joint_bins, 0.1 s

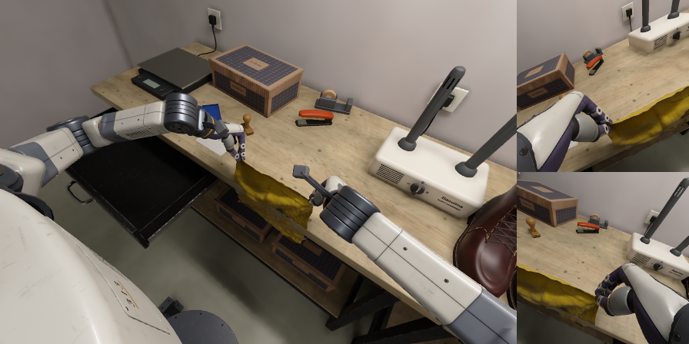R joints 94 52 -105 123 48 -53 93, 525 -110 1000, 3 35 -94, 100 0 3, 0, tips 17 44 123, 23 55 126, 6 53 124, -10 43 56, -22 42 51. L joints 48 47 -48 124 44 -79 65, 524 138 999, 3 -28 -96, -100 0 -3, 0, tips 14 -40 125, 24 -48 125, 6 -49 126, -11 -43 56, -22 -42 51. Torso joints 724. Base. Camera 166 -186 1510, 52 37 -77, 61 -79 3

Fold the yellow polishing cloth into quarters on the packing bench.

124 124 127 118 125 134 125 0 128 128 128 128 128 128 128 128 128 128 128 128 128 128 128 129 124 125 118 125 133 123 0 128 128 128 128 128 128 128 128 128 128 128 128 128 128 128 130 128 128 128
